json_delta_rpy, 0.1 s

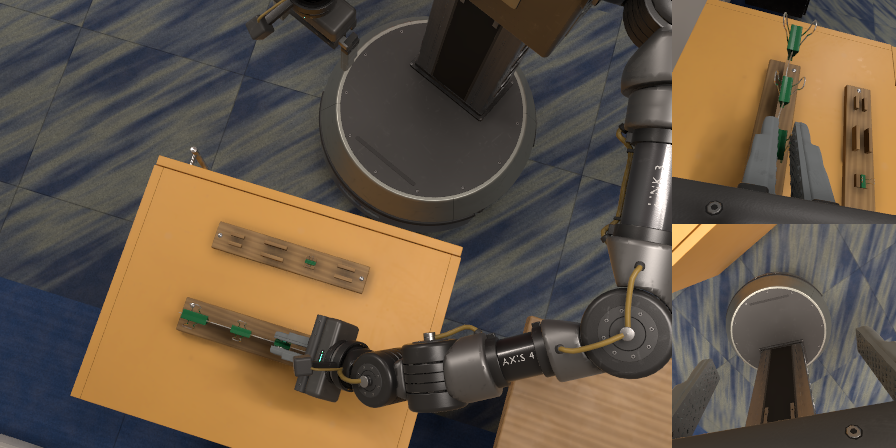R 301 -99 308, 0 0 -100, 0 -100 0, 110. L 665 147 178, 30 -68 -67, -92 -40 0, 11. Camera 636 225 1321, -14 -12 -98, -65 76 0

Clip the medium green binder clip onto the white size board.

{"left": {"position": {"x": 0.0, "y": 0.0, "z": -3.0}, "grip": 0.06}}
